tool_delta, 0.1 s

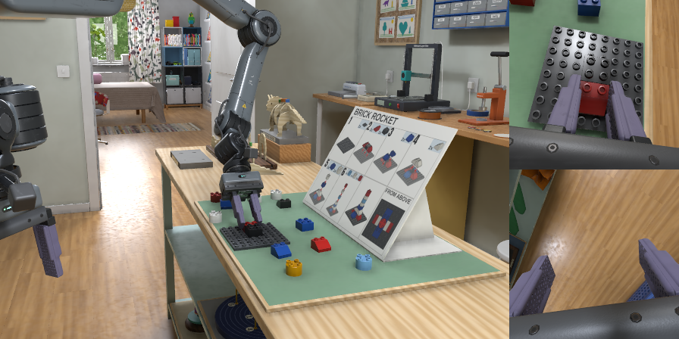R -304 301 614, 12 99 2, -54 8 -84, 94. L -10 395 1136, 22 67 -71, -95 0 -30, 30. Base. Camera 1235, 0 23 97, 100 0 0

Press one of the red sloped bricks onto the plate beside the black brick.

R499501500500500500500 L488501503500497500470 B500500500
